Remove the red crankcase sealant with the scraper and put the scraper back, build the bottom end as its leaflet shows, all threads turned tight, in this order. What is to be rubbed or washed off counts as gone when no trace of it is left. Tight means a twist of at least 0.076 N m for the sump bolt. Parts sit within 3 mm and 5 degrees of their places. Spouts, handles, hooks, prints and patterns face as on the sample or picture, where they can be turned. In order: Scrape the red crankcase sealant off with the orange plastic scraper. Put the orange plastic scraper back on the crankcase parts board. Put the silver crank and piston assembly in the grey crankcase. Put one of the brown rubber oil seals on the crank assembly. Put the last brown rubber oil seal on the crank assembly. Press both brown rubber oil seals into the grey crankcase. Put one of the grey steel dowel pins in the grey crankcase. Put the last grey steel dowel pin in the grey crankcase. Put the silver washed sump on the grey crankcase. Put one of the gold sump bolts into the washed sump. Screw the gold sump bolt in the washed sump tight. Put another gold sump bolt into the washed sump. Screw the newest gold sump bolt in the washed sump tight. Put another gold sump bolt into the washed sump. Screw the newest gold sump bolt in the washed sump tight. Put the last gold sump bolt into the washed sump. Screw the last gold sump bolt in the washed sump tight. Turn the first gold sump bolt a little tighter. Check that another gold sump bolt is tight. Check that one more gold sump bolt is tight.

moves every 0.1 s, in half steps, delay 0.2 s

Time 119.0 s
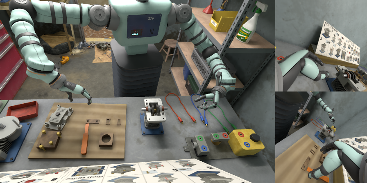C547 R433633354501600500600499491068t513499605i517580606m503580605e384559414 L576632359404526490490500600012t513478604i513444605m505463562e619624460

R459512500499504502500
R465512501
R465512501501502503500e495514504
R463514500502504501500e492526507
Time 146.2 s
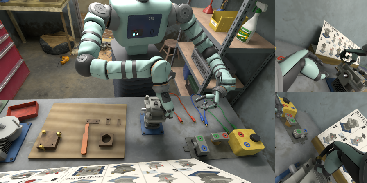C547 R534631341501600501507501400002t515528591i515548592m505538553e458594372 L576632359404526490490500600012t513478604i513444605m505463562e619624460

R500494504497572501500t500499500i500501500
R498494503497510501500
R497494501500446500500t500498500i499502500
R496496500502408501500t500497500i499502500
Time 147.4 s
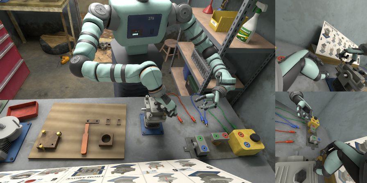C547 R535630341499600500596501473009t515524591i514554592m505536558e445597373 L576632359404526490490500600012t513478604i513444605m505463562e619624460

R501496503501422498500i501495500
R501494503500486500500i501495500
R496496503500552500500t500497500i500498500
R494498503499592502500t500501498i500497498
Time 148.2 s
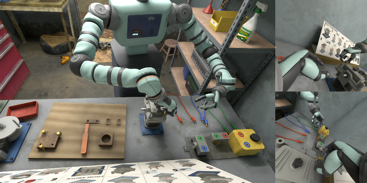C547 R535630341499600501585501448002t515529589i516550592m505537560e444595372 L576632359404526490490500600012t513478604i513444605m505463562e619624460

R498496503498618499500
R498498503497618501500i502489494m500500497
R498498503499616502500t500506498i502491496
R498498503499604502500t500502499i500497499m500500501
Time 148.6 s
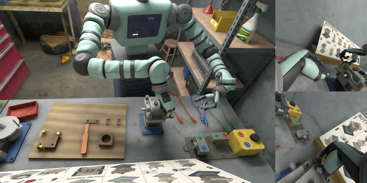C547 R535630341501600501512501401002t515529589i515550592m505537557e456592371 L576632359404526490490500600012t513478604i513444605m505463562e619624460

R498496503497584501500t500499500i500501500
R496496503497548501500i500502500
R496496503499518502500t500498500i500503500
Rt500497501
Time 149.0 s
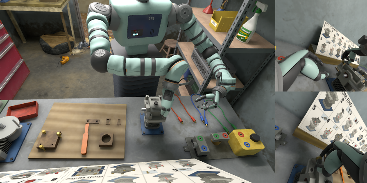C547 R535630341501600500456501410003t515528589i515550592m505537558e470587373 L576632359404526490490500600012t513478604i513444605m505463562e619624460

Ri499502500
R497496501500494500500t500498500i499502499m500500501
R499498502500464500500t500499500m500500503
R499498502500430500500m500500503
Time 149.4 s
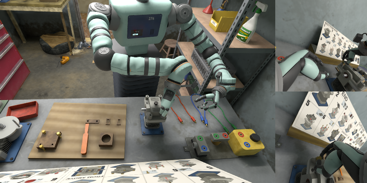C547 R534630341500600500453500412007t515526590i515553592m505537558e471587373 L576632359404526490490500600012t513478604i513444605m505463562e619624460

R496498500500406500500m500500503
R496496500501392498500
R497496501501384498500
R498496499498382499500m500500501
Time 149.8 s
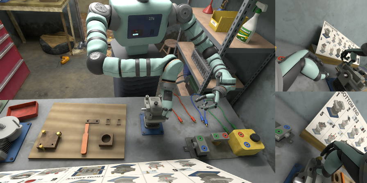C547 R535630341500600501518501402008t515525590i515554591m505537561e456594372 L576632359404526490490500600012t513478604i513444605m505463562e619624460

R500498500499382497500
R500498500501382498500
R500496500501382498500
R502496501501386498500t499502500i500497500
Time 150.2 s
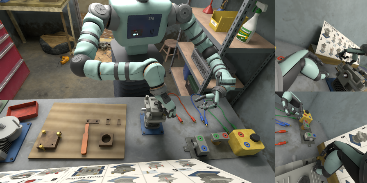C547 R535631341499600500588501452008t515525590i515554591m505536562e445596373 L576632359404526490490500600012t513478604i513444605m505463562e619624460

R502496501501398498500t500504500i501495500
R503494504501420498500
R501496503501484498500i501495500
R497496501500552500500t500498500i501495500
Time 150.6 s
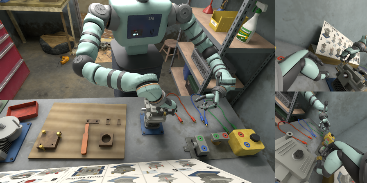C547 R535630341500600500597500525003t515528590i515551592m505536562e453596372 L576632359404526490490500600012t513478604i513444605m505463562e619624460

R494498503499592502500t499497500i500495500
R494498503499610502500t500501499i500498498e460494503
R494500503498616499500t501506497i501494495m500500497
R495500502498616499500t501510496i502490493
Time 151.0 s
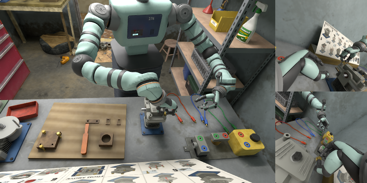C547 R535630341499600500594501467004t515526590i515549593m505537562e445595372 L576632359404526490490500600012t513478604i513444605m505463562e619624460

R496498503498618499500i502490494
R497496505498618499500m500500497
R497496505498618499500i502489494
R498498503499616502500t500505498i502492496
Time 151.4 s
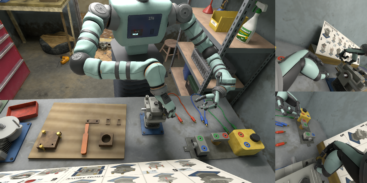C547 R535631341500600501545501410002t515529589i515549592m505537559e452592371 L576632359404526491490500600012t513478604i513444605m505463562e619624460

R498498503499604502500t500502499i501497499m500500501
R498496503497578501500t500499500i500501500m500500502
R499496502497514501500i499502500
R497498501499450502500t500498500i499503500
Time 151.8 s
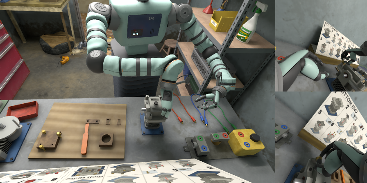C547 R534630341501600500461501408002t515528589i516549592m505537558e468587372 L576632359404526490490500600012t513478604i513444605m505463562e619624460

R495498502502408501500t500497500
R497496501500390500500t500498500i500502500
R498496499498384499500i500502500m500500501
R500498500500382500500t500500501m500500502
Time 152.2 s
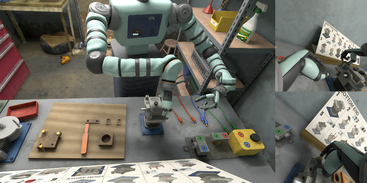C547 R535631341500600501507501400006t515526589i515552592m506537559e456593372 L576632359404526490490500600012t513478604i513444605m505463562e619624460

R500498500501382498500t500499501m500500502
R500496500501382498500m500500502
R500496500501382498500
R500496500502386497500t499502501i500497500
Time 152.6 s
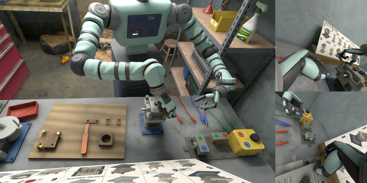C547 R535631341498600500588501453008t515525590i515554592m505537561e445595372 L576632359404526490490500600012t513478604i513444605m505463562e619624460

R502496501502398497500t499504501i500494500
R503496504499422497500
R500496504498484499500t500503500i501494500
R496496503500550500500t500499499i500498499
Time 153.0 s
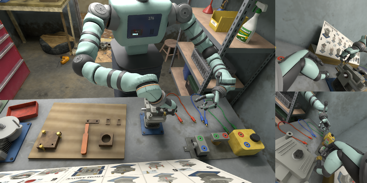C547 R535631341500600500598500519004t514527591i515551592m506537562e453595372 L576632359404526490490500600012t513478604i513444605m505463562e619624460

R495496502500592500500t501503497i501495497m500500499
R494498503500610500500t502508495i502492494m500500497
R495498504500616500500t501509496i502491494e485488498
R495498504500618500500t501509496i502488493m500500497
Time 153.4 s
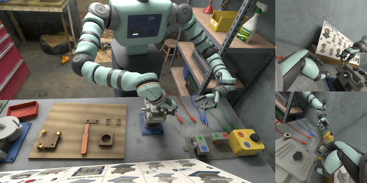C547 R535630341499600500595501468002t515528589i515549592m506537561e444593372 L576632359404526490490500600012t513478604i513444605m505463562e619624460

R497498505498618499500t501508497m500500497
R498498503498618499500
R500498504497618501500m500500497
R500498504498616503500t501506498i496490494
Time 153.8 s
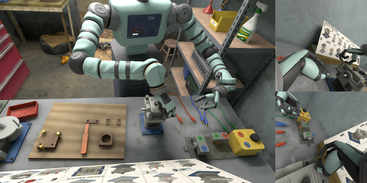C547 R534631341501600501534501406001t514529589i521548592m506537557e451591371 L576632359404526490490500600012t513478604i513444605m505463562e619623460

R500496504499602502500t501502499i498496498m500500501
R498496503497584501500t500499500i501501500
R496496503497550501500i504501500
Rt500498500i502503500
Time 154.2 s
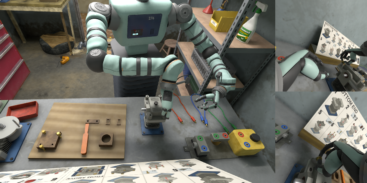C547 R535631341501600501459501409002t514528589i519548592m506537557e469586372 L576632359404526491490500600012t513478604i513444605m505463562e619624460

R498496503499502502500t500497501i501503500
Rt500496500i499505500m500500502
R497498501t501498501i497504500m500500503
R497498501500494500500i496503499m500500504
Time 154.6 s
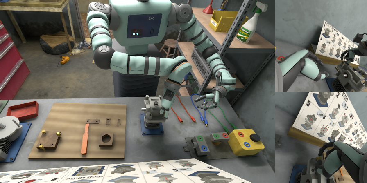C547 R535630342500600500453500412006t514525590i521552592m506537558e471585373 L576632359404526490490500600012t513478604i513444605m505463562e619623460

R497498501500466500500i496501499
R497496501500432500500
R495496502501406498500i498500500
R496498500501390498500i498500500m500500501
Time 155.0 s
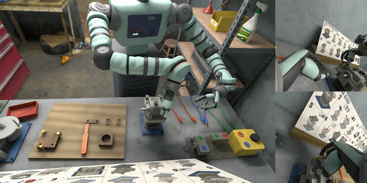C547 R535631341500600500470500405008t515524591i517555592m506537561e465588372 L577632359404526490490500600012t513478604i513444605m505463562e619623460

R498498499500384500500
R500496500500382500500
R500496500501382498500
R500496500502384497500
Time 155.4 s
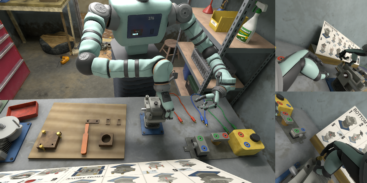C547 R535631341499600500559501419009t515524591i515555591m506537562e448593372 L576632359404526490490500600012t513478604i513444605m505463562e619623460

R500496500501384498500
R502496501501386498500t500503500i500497500
R503496502502398497500t500505500i501495500
R503496504502420497500
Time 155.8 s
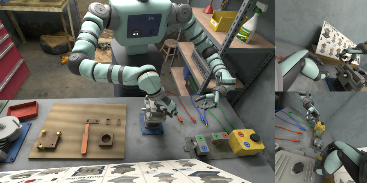C547 R535631341499600500600501494008t515525591i515554592m506537562e447594372 L576632359404526490490500600012t513478604i513444605m505463562e619623460

R500496504498484499500i501495500
R496496503497552501500t500497500i500495500
R495498502499592502500i500499500
R494498503500610500500t500502498i500497498m500500499
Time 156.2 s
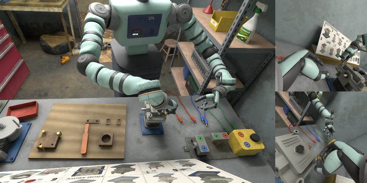C547 R535630341500600500600501507003t514527591i515549592m506537562e449594372 L576632359404526491490500600012t513478604i513444605m505463562e619623460

R495498504500616500500t501507496i502493495m500500497
R496498503498616499500t501510495i502490494e514492496
R496498503498618499500m500500497
R496498503498618499500t501508497i502489495m500500497
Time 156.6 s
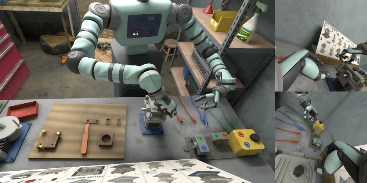C547 R535631341499600501579502438003t515528589i516550592m506537561e445591371 L576632359404526490490500600012t513478604i513444605m505463562e619624460

R498498503498618499500
R498498503497616501500t500506498i501492496
R500498504499604502500t500502499i498497498m500500501
R500496504499578502500t500499500i498501500
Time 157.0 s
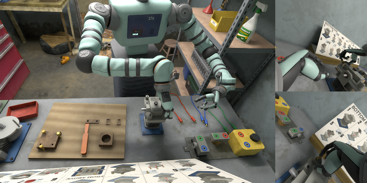C547 R534631341501600501491501400002t515528589i518549592m506537557e461588371 L576632359404526490490500600012t513478604i513444605m505463562e619624460

R499496502497514501500i499502500
R497498501497450501500t500497500i499503499
R495498502500410500500
R496496500500390500500i500502500m500500501e415524496
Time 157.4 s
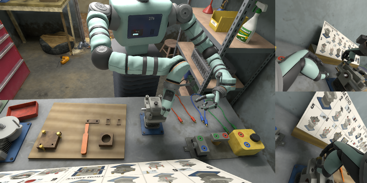C547 R535631341500600500477500403004t515527589i515551592m506537559e465587371 L577632359404526490490500600012t513478604i513444605m505463562e619624460

R498496499500384500500i500502500m500500502
R500496500500382500500t500500501m500500503
R500496500501382498500t500499501
R500498500501382498500
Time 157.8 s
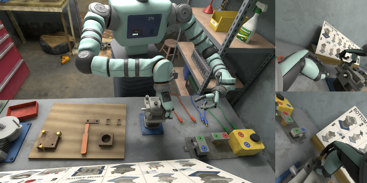C547 R535631341499600501549501413007t515525589i515553592m506537560e448591371 L576632359404526490490500600012t513478604i513444605m505463562e619624460

R500496500502384497500
R500496500502386497500t500502500i500497500m500500501
R502496501501398498500t499505500i500495500
R503496502499422497500
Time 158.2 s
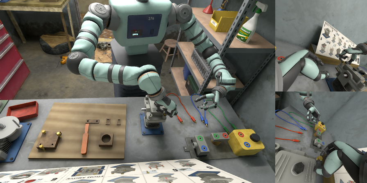C547 R535631341499600500600501494008t515525590i515554591m506537562e447593372 L576632359404526490490500600012t513478604i513444605m505463562e619624460

R501496503499486497500t500503500i501495500
R496496503500550500500t500497500i500495500
R494498503499592502500i500499500
R494498503499610502500t501502498i501497497m500500499e462486499
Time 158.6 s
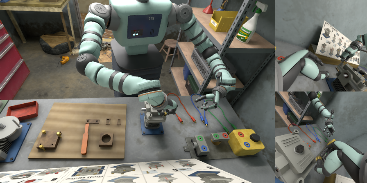C547 R535631341500600500599500515003t514528591i515549592m506537562e449593372 L576632359404526491490500600012t513478604i513444605m505463562e619624460

R495498502500616500500t501507497i502493495m500500497
R496498503498618499500t501510496i502490494
R496498503498618499500t501508497m500500497
R496498503498618499500i501489495m500500497
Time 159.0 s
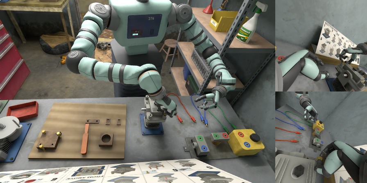C547 R535631341499600501571501430003t515528589i516550592m506537560e445590371 L576632359404526490490500600012t513478604i513444605m505463562e619624460

R496498503497618501500
R498498503497614501500t500506497i502492496
R498498503497602501500t500502499i501498498m500500501
R498498503497584501500t499500500i500501500
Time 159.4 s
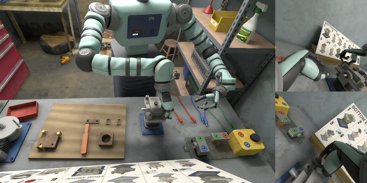C547 R535631341500600501491501400003t516528590i515549592m506537557e461586371 L576632359404526490490500600012t513478604i513444605m505463562e619624460

R498496503497550501500t499499500i499502500
R496496503499518502500t500498500i499503500
Rt500497501
Rt500498500
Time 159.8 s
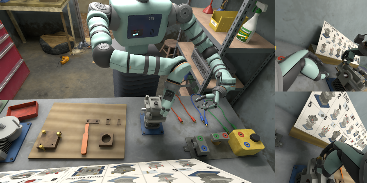C547 R535631341500600500452500412005t515527589i515552592m506537558e471582372 L576632359404526490490500600012t513478604i513444605m505463562e619624460

R497496501500494500500i500501500m500500501
R499496502500464500500i500502500m500500502
R499498502500432500500t500500501m500500503
R496498500501406498500i500501500
